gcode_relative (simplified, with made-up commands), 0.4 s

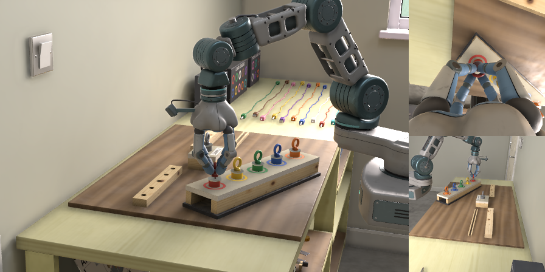R 503 225 119, -4 -2 -100, -51 -86 4, 11, tips 0 -14 157, 16 0 157, 0 15 157, -17 0 157. Base. Camera 112 1625 614, 27 -92 -28, -96 -29 3

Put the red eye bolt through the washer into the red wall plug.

G91 G1 X-0.2 Y-1.4 Z0.4 A1.2 B-1.8 C27.5 S43.9
M100 (thumb) 0.0 -16.1 -0.7
M100 (index) 12.9 0.0 0.8
M100 (middle) 0.0 13.2 0.7
M100 (ring) -10.2 0.0 0.2
